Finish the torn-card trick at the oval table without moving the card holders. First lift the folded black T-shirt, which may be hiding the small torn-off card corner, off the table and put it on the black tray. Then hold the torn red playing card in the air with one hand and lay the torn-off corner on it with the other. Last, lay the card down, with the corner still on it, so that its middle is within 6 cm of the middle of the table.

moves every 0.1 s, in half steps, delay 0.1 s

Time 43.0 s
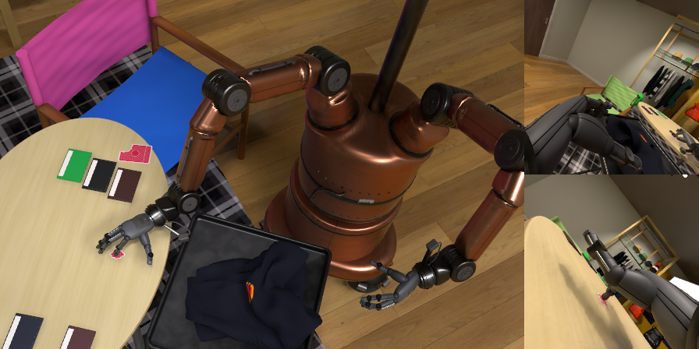C558 R437868422443573463443432453021t597534542i518546604m503589605r490590602e498794495 L589837392406517530530497595081t513510603i518411604m503411605r489410602e665774444

R534514559i499497499
R532512561i499498500
R532512561i499497500
R531510560i500495500
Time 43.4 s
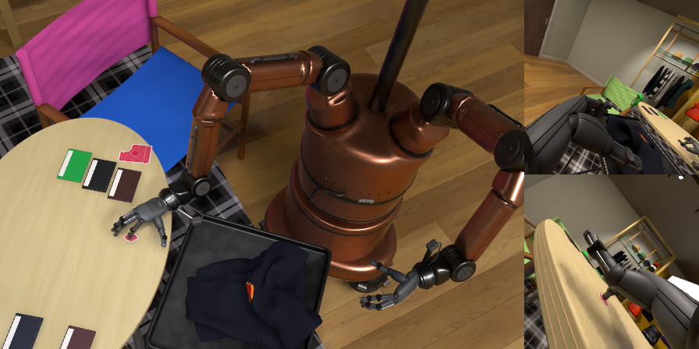C558 R445868436444574463443433453023t597534542i517549605m503589605r490590602e497786502 L588837392406517530530497595081t513510603i518411604m503411605r489410602e665774444

R531510560
R532510561i501490498e496478530
R532510561i500488497
R532510561
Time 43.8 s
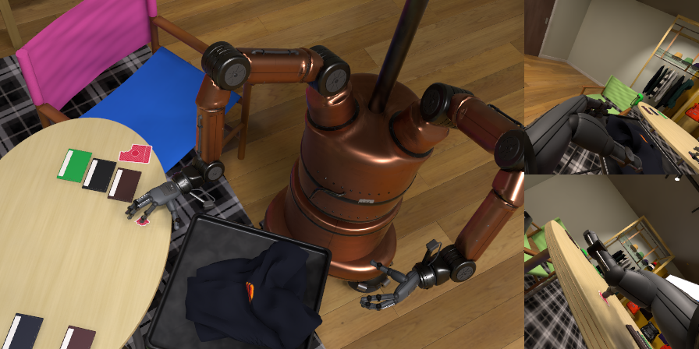C558 R453868449443574463443432453023t597534542i518551607m503589605r490590602e496782508 L588837392406517530530497595081t513510603i518411604m503411605r489410602e665773444

R532510561
R532512561
R528512554
R519512539
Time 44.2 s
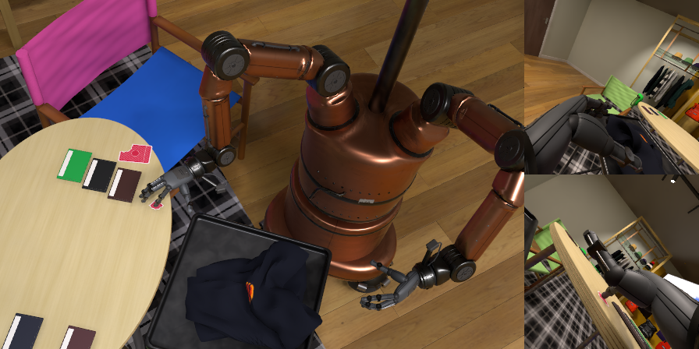C558 R459868460443573463443432453023t597534542i518550607m503589605r490590602e496780511 L589837392406517530530497595081t513510603i518411604m503411605r489410602e665773444

R509512523
R502512510
hold
hold
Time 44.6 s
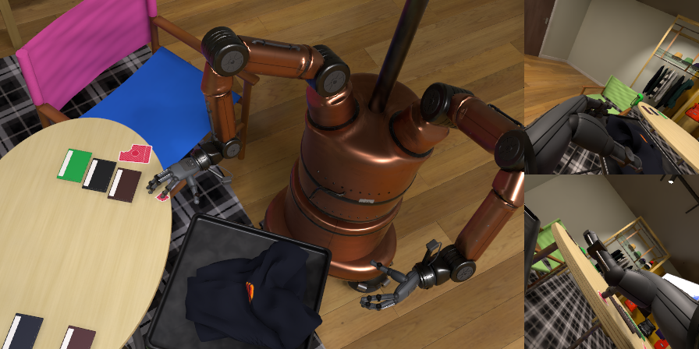C558 R462868466443573462443432453023t597534542i518550607m503589605r490590602e495779513 L589837392406517530530497595081t513510603i518411604m503411605r489410602e665773444

R499498502t497493512i499493498m500493501r500493500
R497482500503500497500t485483533m500487500r500487500
R496456499505504491500t466477548m500487500r500488500
R495434496507510482500t444481548m500488500r500488500
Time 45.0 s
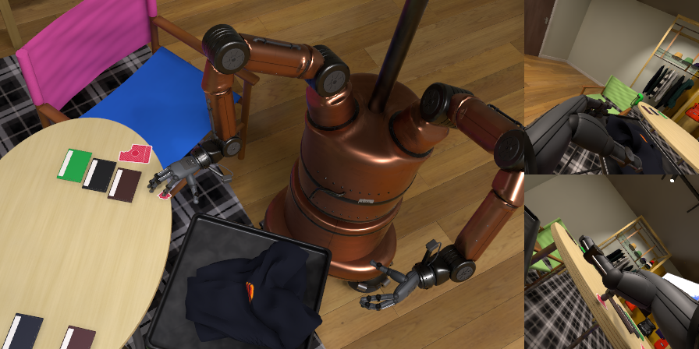C558 R462866466444574463442433453024t594528554i518544606m503583605r490584602e496776514 L588837392406517530530497595081t513510603i518411604m503411605r489410602e665773444

R495426496505516478500t428491532r500494500
R497430497504518477500m500495500r500495500
R497458497503512484500t468499504i500501500m500498500r500495500
Rt490501500i500522501m500497500
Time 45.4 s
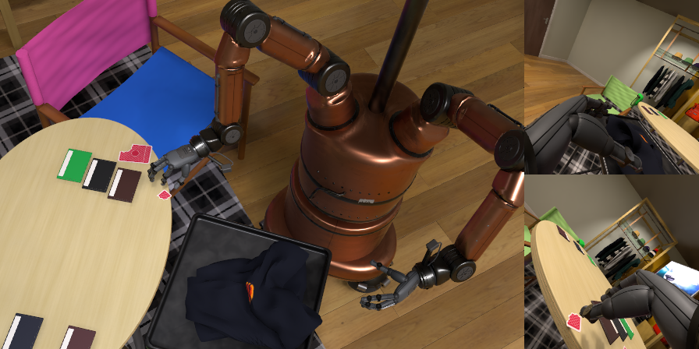C558 R462850466453584472428445458035t519510604i517543605m503571605r490572602e510757522 L588837392406517530530497595081t513510603i518411604m503411605r489410602e665773444

Rt497501500i500521500m500497500
Ri500520500
Ri500511499
hold
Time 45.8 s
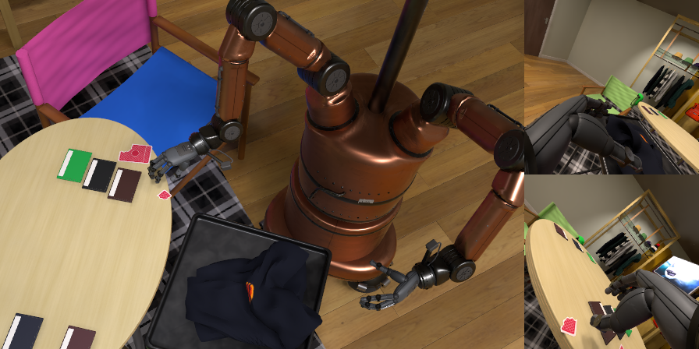C558 R462849466454585473427447458043t513510604i518563606m503569605r490569602e510757522 L588837392406517530530497595081t513510603i518411604m503411605r489410602e664773444

R497502500
hold
hold
hold
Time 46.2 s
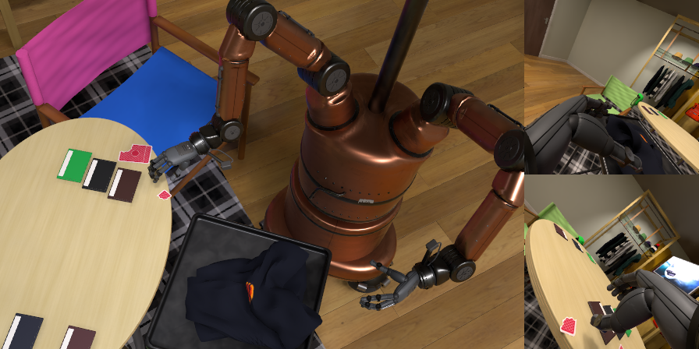C558 R462849466454584473427446458045t513511604i518569605m503568605r490569602e510756522 L588837392406517530530497595081t513510603i518411604m503411605r489410602e665773444

R496502502494508498500
R493500505491516495500
R491498508488522493500
R488496511482528490500
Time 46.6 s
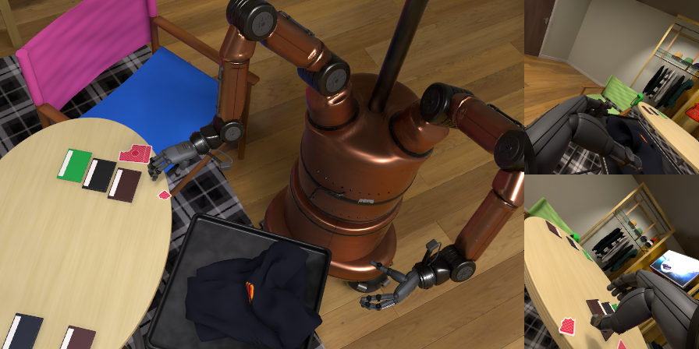C558 R462849467454584473422447466045t513511604i518569605m503568605r490569602e510756521 L588837392406517530530497595081t513510603i518411604m503411605r489410602e665773444

R487496513481532492500
R488496511482532490500
R488498511482532490500
R488496511482532490500
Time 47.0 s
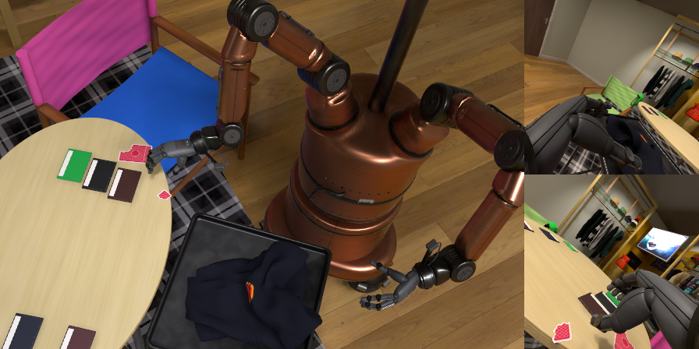C558 R459847470453584472413450497045t513511604i518569605m503568605r490569602e511756520 L588837392406517530530497595081t513510603i518411604m503411605r489410602e665773444

R488498511482532490500
R488498511482532490500
R488496511481532489500
R490496512481532489500
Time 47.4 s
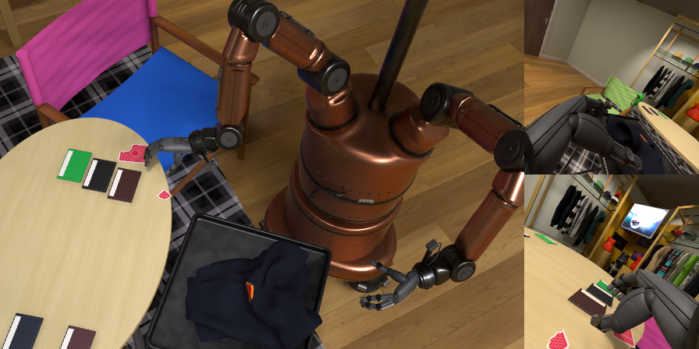C558 R457846473452583471412458525045t513511604i518569605m503568605r490569602e512756520 L588837392406517530530497595081t513510603i518411604m503411605r489410602e665773444

R487496513482532490500
R488496511482532490500
R488498511482530490500
R490498512482530490500
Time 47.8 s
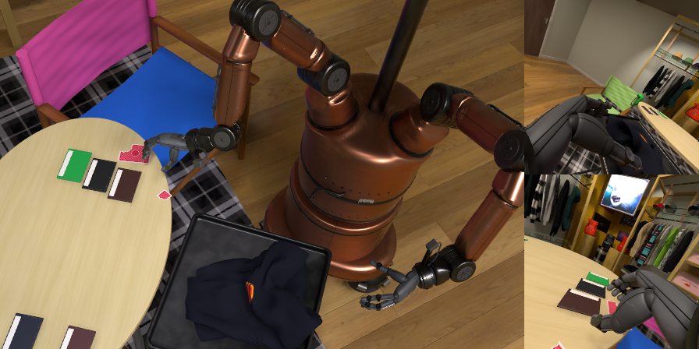C558 R455845476452583471419470550045t513511604i518569605m503568605r490569602e512755519 L588837392406517530530497595081t513510603i518411604m503411605r489410602e665773444

R490498512482532490500
R490500512482532490500
R490500512482532490500e501498508
R490500512482532490500
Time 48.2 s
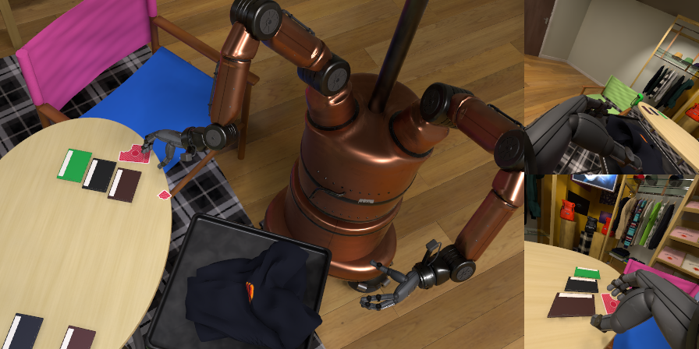C558 R454844479450582471432484571045t513511604i518569605m503568605r490569602e512755520 L588837392406517530530497595081t513510603i518411604m503411605r489410602e665773444

R490502512482532490500
R491502511482530490500
R493504512482530490500
R493504515482532490500
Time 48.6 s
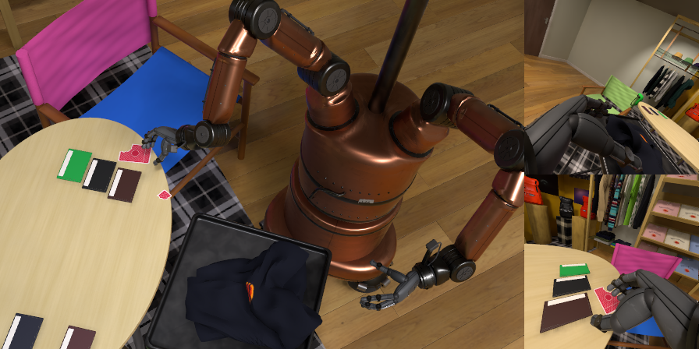C558 R452844482450582472450499587045t513511604i518569605m503568605r490569602e512755521 L588837392406517530530497595081t513510603i518411604m503411605r489410602e665773444

R492504516479532491500
R493504515479530491500
R494506516479530491500
R494508516479530491500
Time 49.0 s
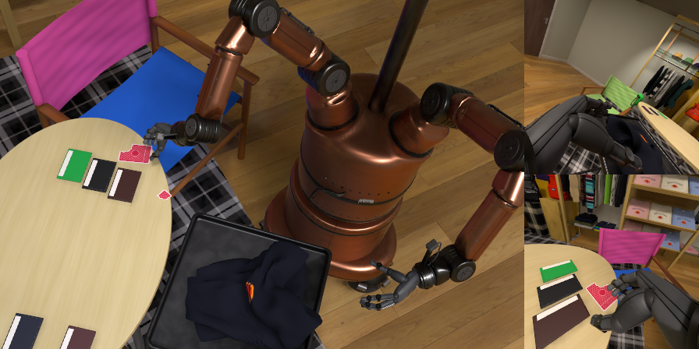C558 R451844485449581471473516595045t513511604i518569605m503568605r490569602e512755523 L588837392406517530530497595081t513510603i518411604m503411605r489410602e665773444

R494510516479530491500
R496510517479530491500
R496510517479530491500
R496510517479530491500
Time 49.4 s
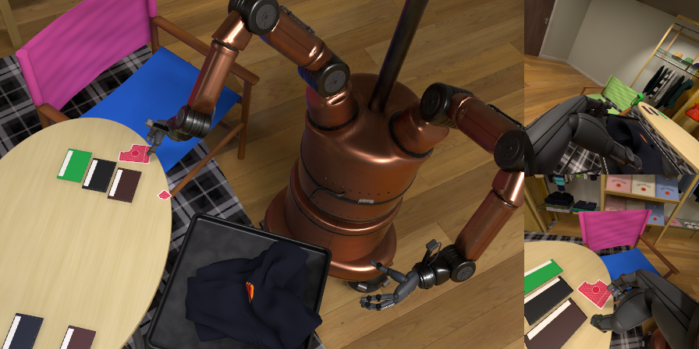C558 R451846489447580470496533594045t513511604i518569605m503568605r490569602e511755525 L588837392406517530530497595081t513510603i518411604m503411605r489410602e665773444

R497512519481530492500
R499512517481530492500
R497512516479528491500
R497512516479528491500
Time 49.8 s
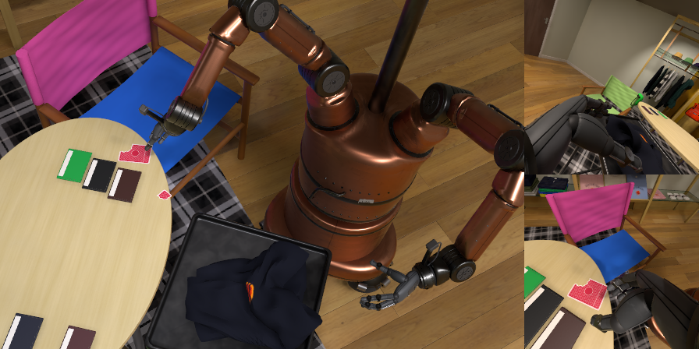C558 R451848493446579470519546587045t513511604i518569605m503568605r490569602e511755527 L588837392406517530530497595081t513510603i518411604m503411605r489410602e665773444

R497512519479530491500
R496512517479530491500
R496512517479530491500
R499512517479530491500
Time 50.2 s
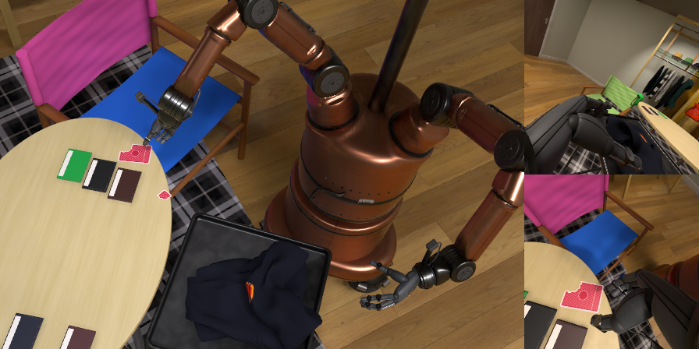C558 R451850497444578470539556574045t513511604i518569605m503568605r490569602e511755530 L588837392406517530530497595081t513510603i518411604m503411605r489410602e665773444

R497512516479530491500
R497512516479530491500
R497514513479530491500
R495516512479530491500
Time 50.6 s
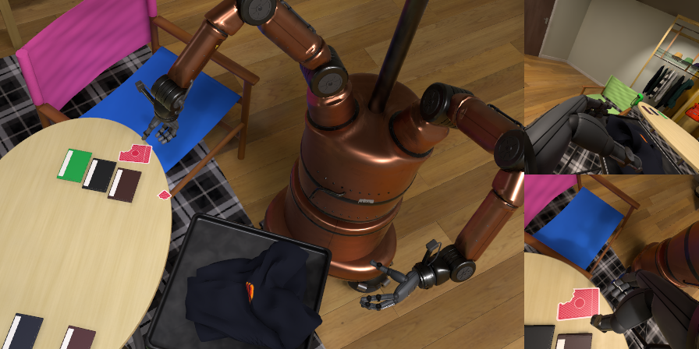C558 R451852501443577471558562553045t513511604i518569605m503568605r490569602e510755533 L588837392406517530530497595081t513510603i518411604m503411605r489410602e665773444

R494524513482526493500
R493532512487520494500
R492548506491512495500
R490562497e474528509
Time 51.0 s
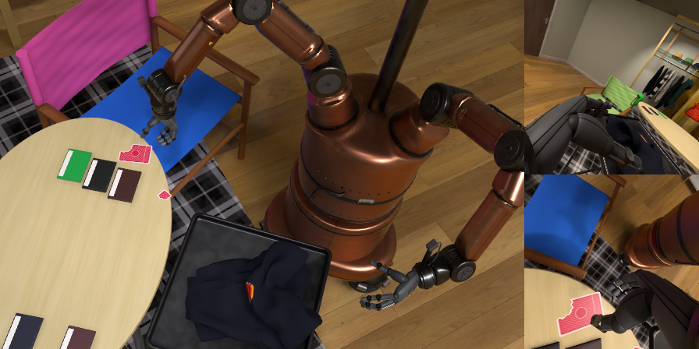C558 R450857504442576472569565534045t513511604i518569605m503568605r490569602e508757535 L588837392406517530530497595081t513510603i518411604m503411605r489410602e665773444

R491554495e478526508
R493538496
R495518496
hold
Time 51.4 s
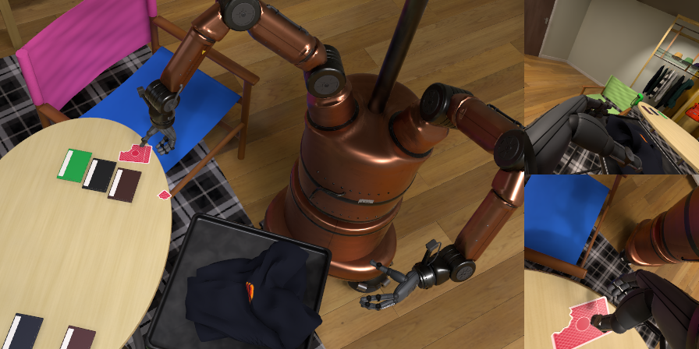C558 R449867503442576472569564533045t513511604i518569605m503568605r490569602e502764536 L588837392406517530530497595081t513510603i518411604m503411605r489410602e665774445

hold
hold
Re504494508
Re499498523
R497504500e497504531
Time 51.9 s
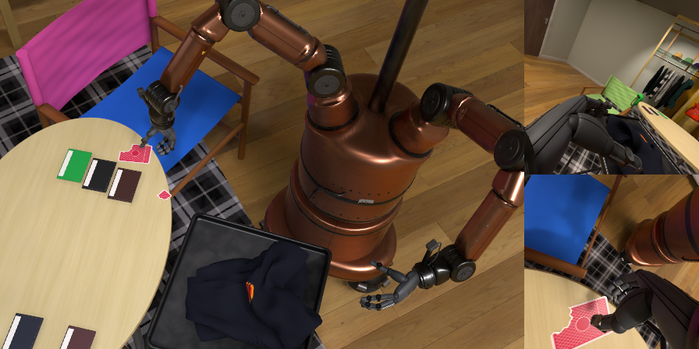C558 R449867503442576472569564533045t513511604i518569605m503568605r490569602e502764536 L588837392406517530530497595081t513510603i518411604m503411605r489410602e665774445

Re497508534
Re496510536
R497502497e495512537
R497504497e494516539
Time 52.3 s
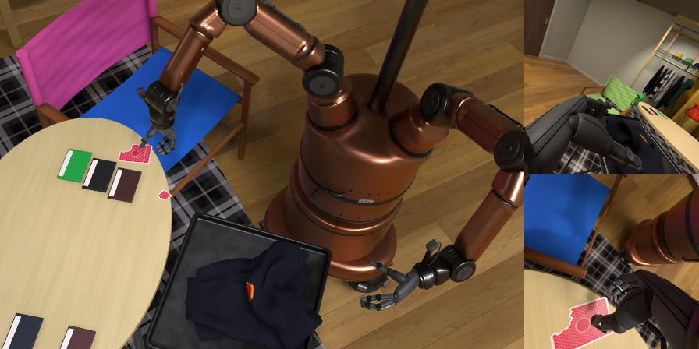C558 R449867503442576472569565533045t513511604i518569605m503568605r490569602e499768546 L588837392406517530530497595081t513510603i518411604m503411605r489410602e665774444

Re494518542
Re494522542
Re493528543
Re493534543
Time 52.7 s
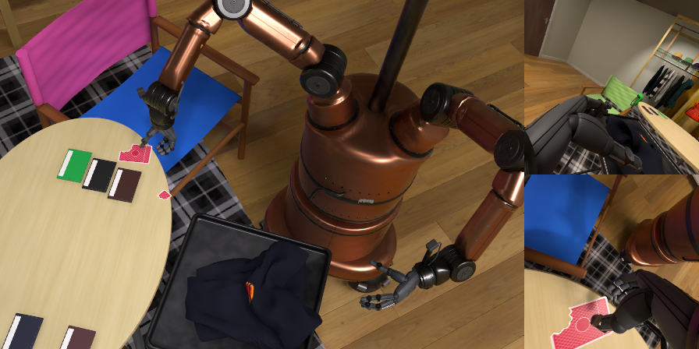C558 R449867503442576472569565533045t513511604i518569605m503568605r490569602e496775555 L588837392406517530530497595081t513510603i518411604m503411605r489410602e665774444

Re493538543
R498504499e493544543
Re493542536
hold
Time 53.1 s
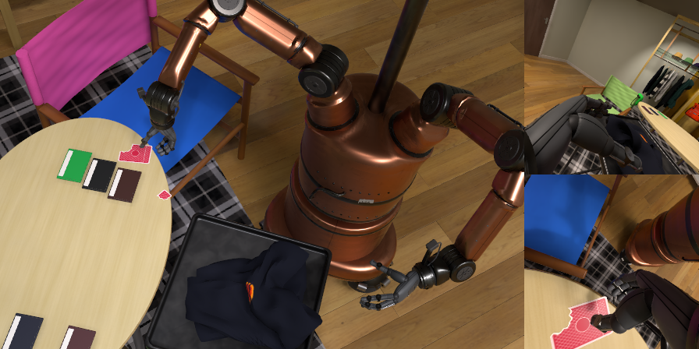C558 R449867503442576472569565533045t513511604i518569605m503568605r490569602e494783562 L588837392406517530530497595081t513510603i518411604m503411605r489410602e665774444

hold
hold
hold
hold
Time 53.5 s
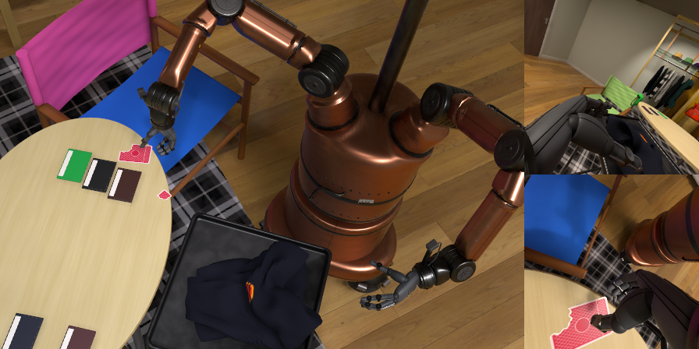C558 R449867503442576472569565533045t513511604i518569605m503568605r490569602e493787564 L588837392406517530530497595081t513510603i518411604m503411605r489410602e665774444

R497504497
R495508496
R494512495
R495512493
R495512493
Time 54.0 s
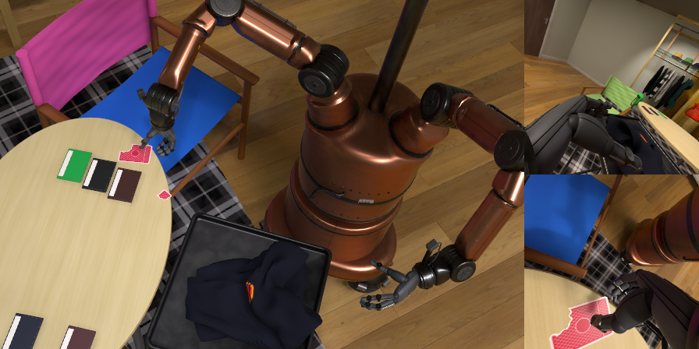C558 R448868502442576472569565533045t513511604i518569605m503568605r490569602e492788563 L588837392406517530530497595081t513510603i518411604m503411605r489410602e665774444

R495514496
R497514497
R497512497
R497512497
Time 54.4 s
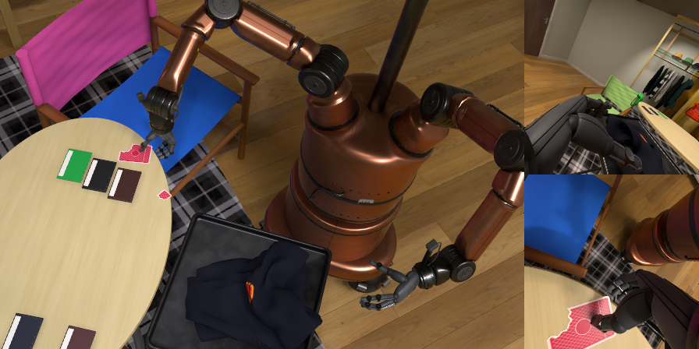C558 R448871502442576472569565533045t513511604i518569605m503568605r490569602e492789562 L588837392406517530530497595081t513510603i518411604m503411605r489410602e665774444

R497514497
R497502497t500501500
hold
R496502499
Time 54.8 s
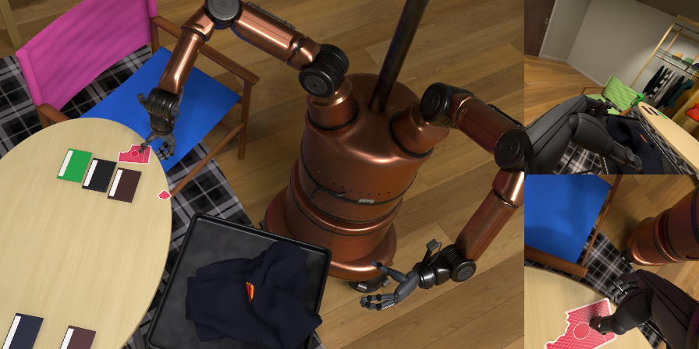C558 R448871501442576472569565533047t513509604i518569605m503568605r490569602e492789562 L588837392406517530530497595081t513510603i518411604m503411605r489410602e665774444

hold
hold
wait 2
R498506499t500502500
R505506504
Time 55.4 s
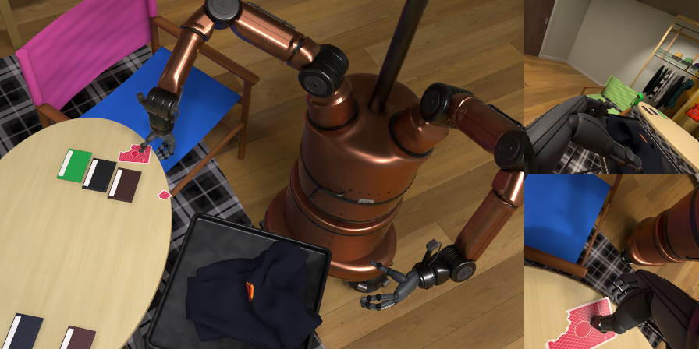C558 R448871502442576472569565533047t513509604i518569605m503568605r490569602e492789562 L588837392406517530530497595081t513510603i518411604m503411605r489410602e665774444

R511504509
R512504510501500498500
R512504510t500504500
R514504512
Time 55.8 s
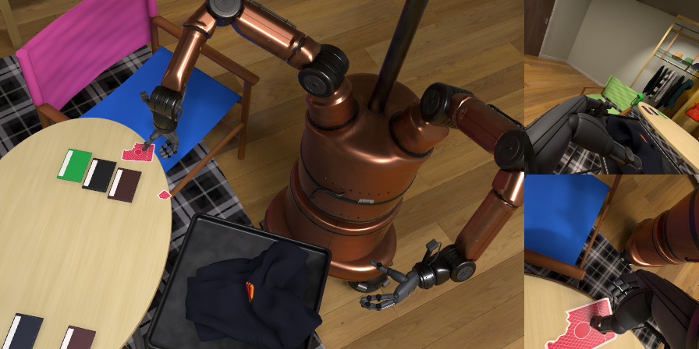C558 R451871504442576472569565533047t513509604i518569605m503568605r490569602e493787564 L588837392406517530530497595081t513510603i518411604m503411605r489410602e665774444

R514504512
Rt500505500
hold
hold
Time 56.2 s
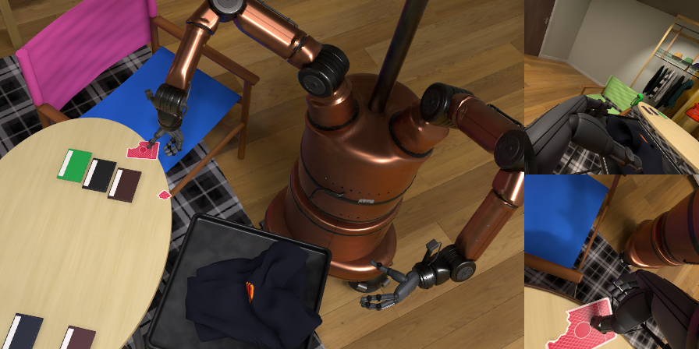C558 R453871505442576472569565533047t512509604i518569605m503568605r490569602e494786566 L588837392406517530530497595081t513510603i518411604m503411605r489410602e665774444

R494494498496500507500t500513500i500488500m500488500r500488500
R493488496493500515500
R494490498491500524500t500512500i500488500m500488500r500488500
R496498499486500530500t500509500i500494500r500495500e525470521
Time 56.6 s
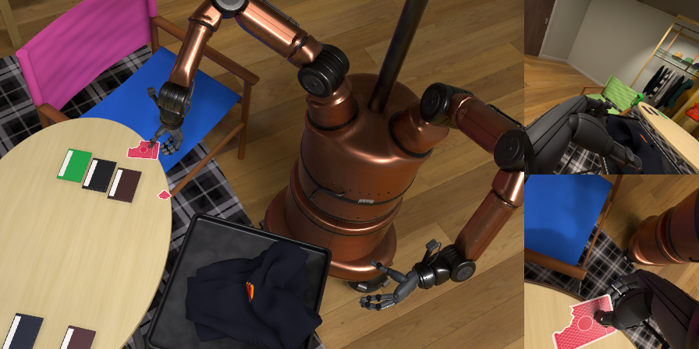C558 R452869505434568469562573530024t512521605i518558606m503557605r490558602e497782567 L588837392406517530530497595081t513510603i518411604m503411605r489410602e665774444

R499504502484500531500t500504500i500494500m500495500r500495500
R500504503484500531500t500503500m500496500r500496500
R500506503486500533500t500502499i500497499m500498499
R499506502486500533500t501507498i500495498m500498499
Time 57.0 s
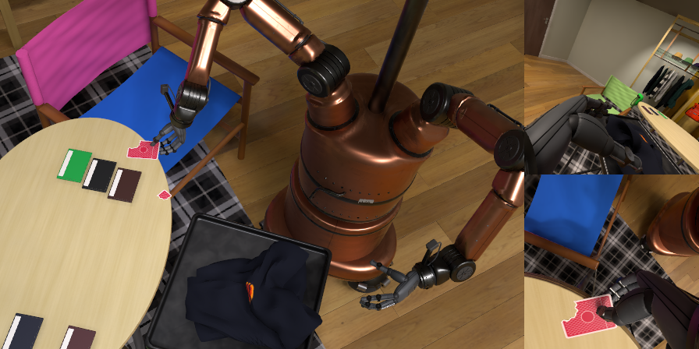C558 R452868505422550463545587522014t513525605i518552606m503553605r490553602e499780570 L588837392406517530530497595081t513510603i518411604m503411605r489410602e665773444

R498506499483498533500t500502500i500498500m500499500
R497504500483500533500t500505499i500497500m500498500
R497504500486500530500t500507498i500496499m500498500
R497504500488500527500t500498500i500502500m500500501
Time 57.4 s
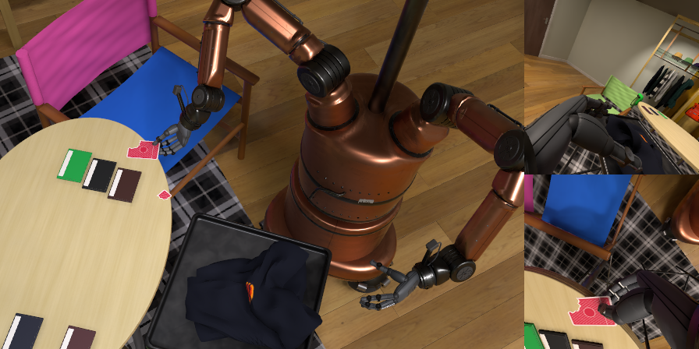C558 R453868506412522458520598509005t513531603i518548605m503550605r490552602e500791581 L588837392406517530530497595081t513510603i518411604m503411605r489410602e665774444

R498502499492500516500t500496501
R497502500498500506500m500501500
hold
hold
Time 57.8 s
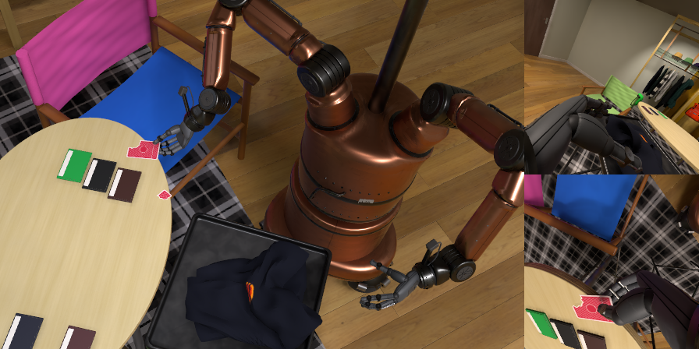C558 R453868506411514457513599506011t513528604i518551605m503551605r490552602e501796584 L588837392406517530530497595081t513510603i518411604m503411605r489410602e665774444

Rt500504500i500496500m500495500r500495500
Rm500496500
R497502497t500504500i500496500m500495500r500495500
Rt500504500i500496500m500495500r500495500
Ri500496500m500495500r500495500
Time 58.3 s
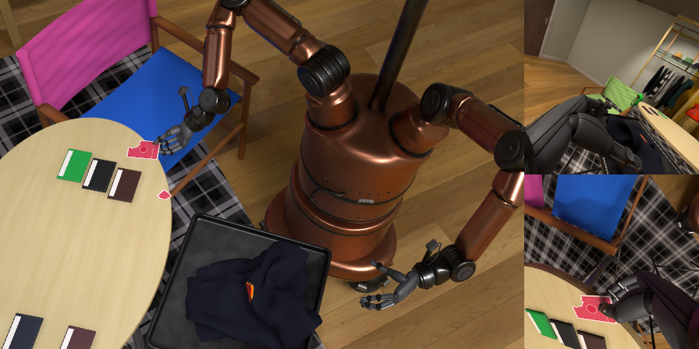C558 R452868506411514457513599506004t513531604i518548605m503547605r490548602e501796584 L588837392406517530530497595081t513510603i518411604m503411605r489410602e665774444

Rt500504500i500495500m500495500r500495500
Rt500504500i500495500m500495500r500495500
Rt500505500i500494499m500494500r500495500
Rt500507499i500494498
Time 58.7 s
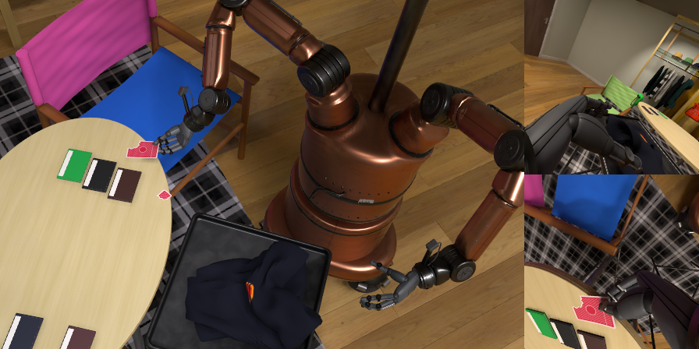C558 R452868506411514457513599506000t513532605i518544606m503542606r490541603e501796584 L588837392406517530530497595081t513510603i518411604m503411605r489410602e665774444

Rt500507498i499496498m500497498
Rt500511497i499494498m501496497
hold
hold
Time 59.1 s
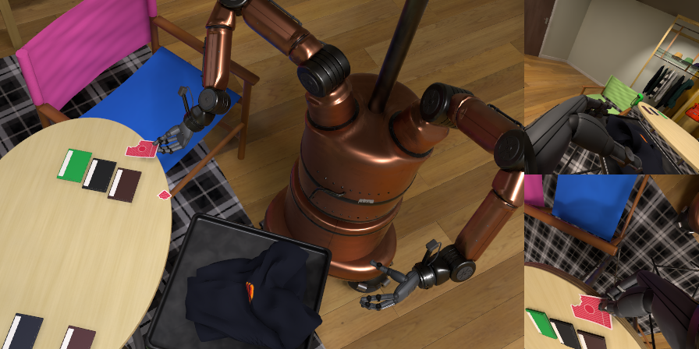C558 R452868506411514457513599506000t513533606i518544606m503542607r490538602e501796584 L588837392406517530530497595081t513510603i518411604m503411605r489410602e665774444

R496496499
R494488498m500495498
R491476495
R486468491
